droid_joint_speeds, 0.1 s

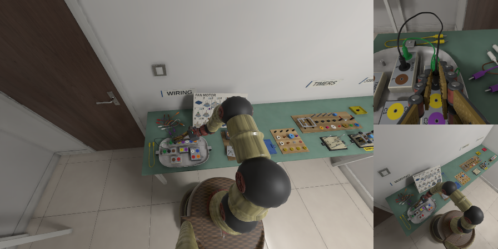R joints -2 16 65 80 78 63 20, 481 254 74, -5 87 -49, 100 6 1, 11. Torso joints 273. Base. Camera 48 190 932, 55 -2 -83, -3 -100 0

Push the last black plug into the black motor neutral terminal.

[0.00, 0.00, 0.00, 0.00, 0.00, 0.00, 0.00, 0.93, 0.000, 0.000, 0.000, 0.00]
